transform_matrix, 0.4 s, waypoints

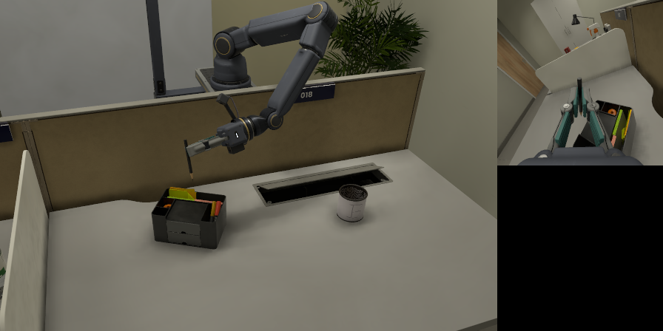R 492 -215 242, 17 -97 -15, -90 -9 -43, 6. Camera 1469 -409 812, -80 28 -53, 32 95 1
matrix: -0.403 -0.898 0.173 0.492 -0.212 -0.093 -0.973 -0.215 0.890 -0.429 -0.153 0.242; gripper: 0.006

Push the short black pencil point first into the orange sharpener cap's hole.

matrix: -0.055 -0.908 0.414 0.475 -0.191 -0.398 -0.897 -0.250 0.980 -0.129 -0.152 0.225; gripper: 0.003
